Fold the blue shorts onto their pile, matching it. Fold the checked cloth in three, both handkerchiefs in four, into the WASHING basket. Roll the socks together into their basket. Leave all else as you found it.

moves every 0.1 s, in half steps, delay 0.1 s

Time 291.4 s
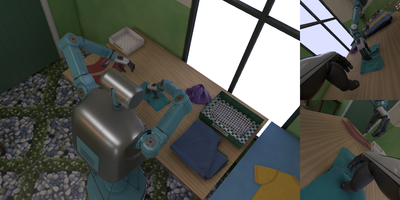C555 R511881533500600501430499571038t515522624i521574625m504576625e549799458 L470854566533594495407534514040t515481624i521426626m504426625e389770544

Rt501508499i500495500m500495500
Rt500499501
Rt499495502i500501501
Rm500498501
Rt499496502
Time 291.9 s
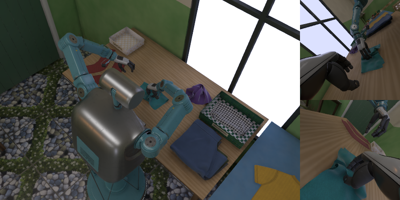C555 R511881534499600501430498571022t516532623i521568625m504569625e549799458 L470854566534594495407534514040t515481624i521426626m504426625e389770544

Rt500496501
hold
Rt500497501
Rt500495501i500502501m500501500
Rt499491501i501505501m500504500
Rt499488501i501506500m500506500
Rt500489501i500506500
Rt500490501
Rt500491501
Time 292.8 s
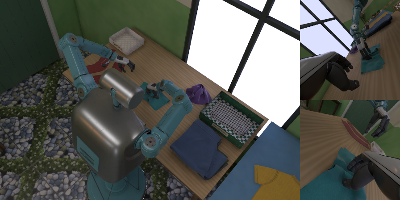C555 R511881533499600501430499571035t515524624i521574625m504574625e549799458 L470854566533594495407534514040t515481624i521426626m504426625e389770544

Rt500492501
Rt500497500i500498500m500499500
Rt501504500
Rt501511498i500494499m500497499
Rt501517497i500491498m500496499
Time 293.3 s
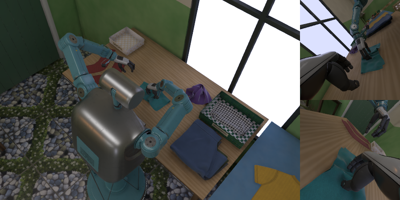C555 R511881533500600501430499571037t515521624i521573625m504573625e549798458 L470854566533594495407534514040t515481624i521426626m504426625e389770544

Rt502519496i500490498m500495499
Rt501515496i500491498m500495499
Rt501507499i500495500m500496500
Rt500499501i500499500
Rt499495502i500502501m500499501
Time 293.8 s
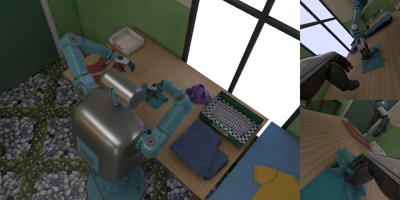C555 R511881533499600501430499571010t516540620i521562623m504567624e549799458 L470854566533594495407534514040t515481624i521426626m504426625e389770544

Rt499493502i500503501m500500501
Rt499491503i500504502
Rt499491503
Rt500494502i500501501m500499501
Rt500500501m500500501
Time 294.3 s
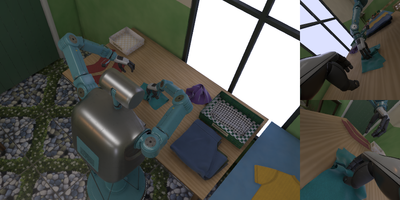C555 R511881533499600501430498571020t515531623i521565625m504567625e549799458 L470854566533594495407534514040t515481624i521426626m504426625e389770544

Rt501507499i500496499m500498500
Rt501509498i500494499m500497499
Rt501509498m500496499
Rt501508498i500494499m500496499
Rt500508497i500494498m500496499
Rt501510497i500493498m500496499
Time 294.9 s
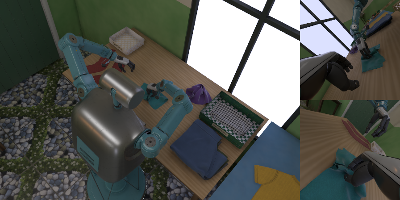C555 R511881533499600501430499571006t516540622i521560624m504563624e549799458 L470854566533594495407534514040t515481624i521426626m504426625e389770544

Rt501510497i500493498m500496499
Rt501510496i500492497
Rt501511496i499491497m500496499
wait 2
Rt501512496i500490497m500496499
R500502500t501512495e505510497
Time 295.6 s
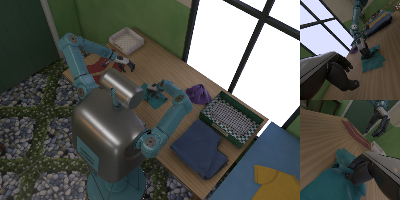C555 R511881533499600501430499571000t516544622i520558624m504559624e549799458 L470854566533594495407534514040t515481624i521426626m504426625e389770544

Rm500495498e506514495
Rt501513495i499489496
hold
Rm501495498
Ri500488496
hold
Rm500494498
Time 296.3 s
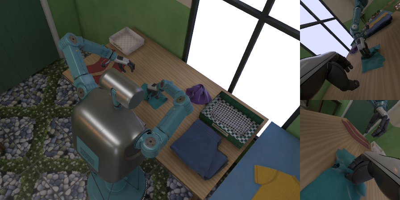C555 R511881533499600501430498571000t516544622i521558625m504559624e550800457 L470854566533594495407534514040t515481624i521426626m504426625e389770544

hold
R500502500t501514494
R500492500i499488495
R499480498e508492494
R500464500e510486493
R500454500e509476491
R502448499
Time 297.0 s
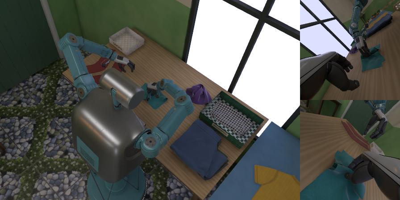C555 R511875533499600501430499571000t516544622i521558625m504558624e551797456 L470854566533594495407534514040t515481624i521426626m504426625e389770544

R501446497
R504442498
R504442498501502502500
R505444497502502504500
R508444494503502505500
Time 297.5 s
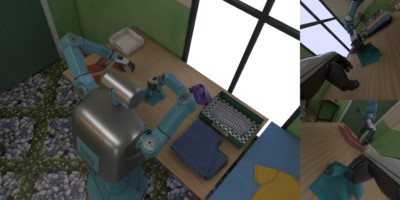C555 R512862533499600502430498571000t516544622i521558625m504558624e553789454 L470854566533594495407534514040t515481624i521426626m504426625e389770544

R513444494504502505500
R514446496503502503500
R514448496502502504500
R514452496502502504500
R514464496
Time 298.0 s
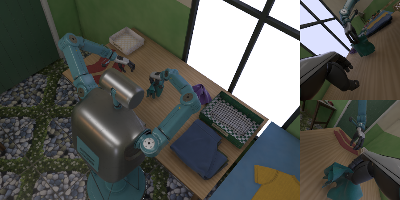C555 R515847532496600505432494573000t516544622i521558625m504558624e556782448 L470854566534594495407534514040t515481624i521426626m504426625e389770544

R510472498503502501500
hold
R502496499
R500500500
hold
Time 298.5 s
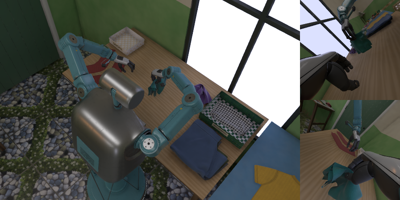C555 R517841531495600506432492573000t516544622i521558625m504558624e558779446 L470854566534594495407534514040t515481624i521426626m504426625e389770544

hold
hold
hold
hold
hold
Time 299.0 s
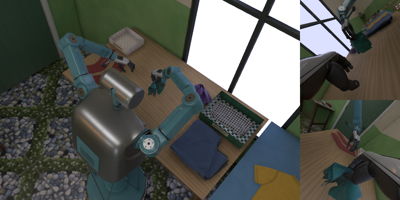C555 R517841531495600506433492573000t516544622i521558625m504558624e558779446 L470854566533594495407534514040t515481624i521426626m504426625e389770544

hold
hold
hold
hold
hold
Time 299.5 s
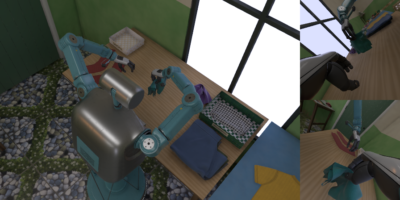C555 R517841531495600506432492573000t516544622i521558625m504558624e558779446 L470854566533594495407534514040t515481624i521426626m504426625e389770544

hold
hold
hold
R513490494503502503500
R525480488508502507500
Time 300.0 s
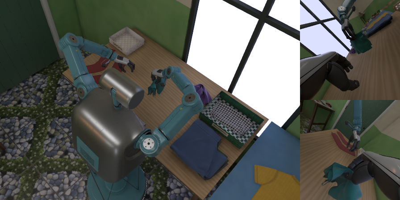C555 R518841531494600507433491574000t516544622i521558625m504558624e559779445 L470854566534594495407534514040t515481624i521426626m504426625e389770544

R543468483511504510500
R552464478515506513500
R560458477517508514500
R564458473518508516500
R568460471520508515500
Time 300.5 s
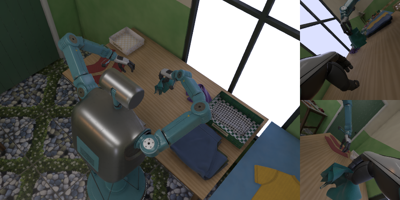C555 R531830526483596522439473575000t516544622i521558625m504558624e570782430 L470854566534594495407534514040t515481624i521426626m504426625e389771544

R569466473520508515500
R571474472519508518500
R571482472518508516500
R571492472517512512500
R569496473510516508500
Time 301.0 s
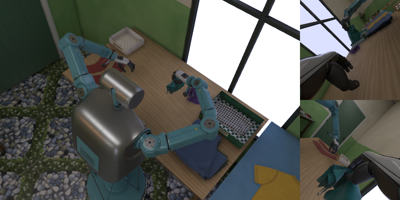C555 R548824520474589538449454573000t516544622i521558625m504558624e577790416 L470854566534594495407534514040t515481624i521426626m504426625e389771544

R567500473506520504500
R570500474505524502500
R571502472503526501500
R571500472503526501500
R572500474504526500500
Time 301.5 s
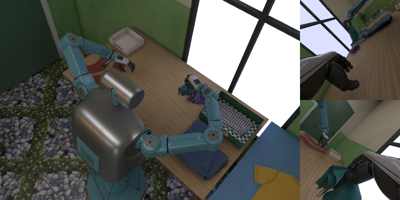C555 R569824512481585549469448579000t516544622i521558625m504558624e580793400 L470854566534594495407534514040t515481624i521426626m504426625e389770544

R573500473504526500500
R575500472503526501500
R573498473503526501500
R573500473503526501500
R574502475504526500500
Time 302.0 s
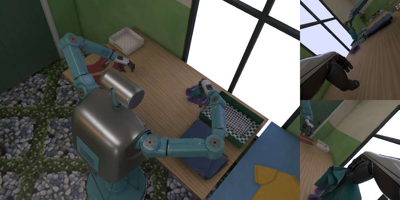C555 R589824505493583555488445583000t516544622i521558625m504558624e579793390 L470854566534594495407534514040t515481624i521426626m504426625e389770544

R574500475504528500500
R572500475503526501500
R572500475502526499500
R574502475500526500500
R578502473500526500500
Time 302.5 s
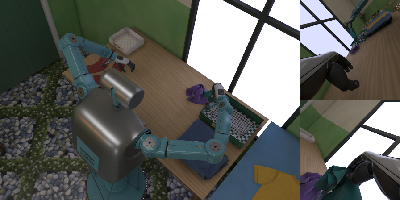C555 R609824498506582557509443582000t516544622i521558625m504558624e579793385 L470854566533594495407534514040t515481624i521426626m504426625e389770544

R577502471500526500500
R577504471499528498500
R578504473499528498500
R579504475500526500500
R577506476500526500500
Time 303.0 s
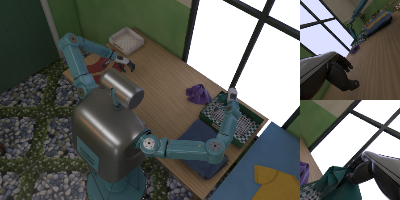C555 R630825491520582554528443577000t516544622i521558625m504558625e579790385 L470854566533594495407534514040t515481624i521426626m504426625e389770544

R575510476500526500500
R572508480499526498500
R569512483499526498500
R567512487502528499500
R561516489500526500500
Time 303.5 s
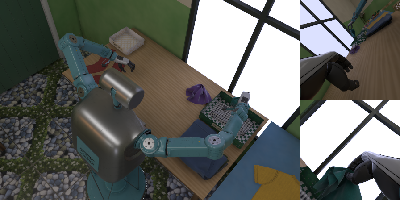C555 R650828485532582548546443568000t515544622i521558625m504558625e579789392 L470854566533594495407534514040t515481624i521426626m504426625e389770544

R557520494499524498500
R549536497499522498500
R542550500500518500500
R534550502500514500500
R523538503499510498500
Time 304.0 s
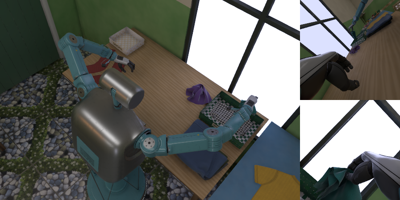C555 R662836484539582541556443560000t515544622i521558625m504558625e579791401 L470854566533594495407534514040t515481624i521426626m504426625e389770544

R512520501
R504506500500502500500
hold
hold
hold
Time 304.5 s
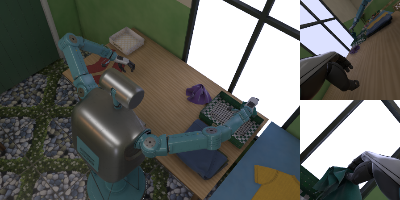C555 R664840485541582540558443558000t515544622i521558625m504558625e579795405 L470854566533594495407534514040t515481624i521426626m504426625e389770544

hold
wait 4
R500508500
R499518498
R498526496
R497532495
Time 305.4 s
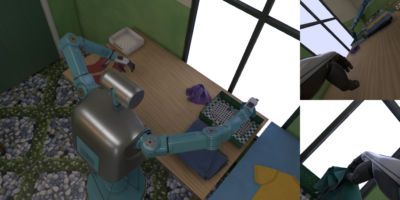C555 R664842484541582540558443558000t515544622i521558625m504558625e579798404 L470854566533594495407534514040t515481624i521426626m504426625e389770544

R496534495
R494538492
R491536491
R491534489
R488530488
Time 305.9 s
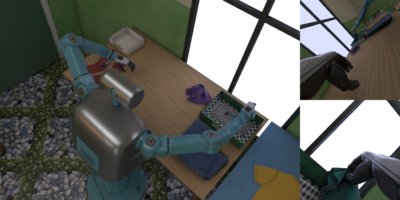C555 R662851483541582540558443558000t515544622i521558625m504558625e580804402 L470854566533594495407534514040t515481624i521426626m504426625e389770544

R484530483
R480526481499500503500
R479528479
R478526477
R477528478498500501500e499508470
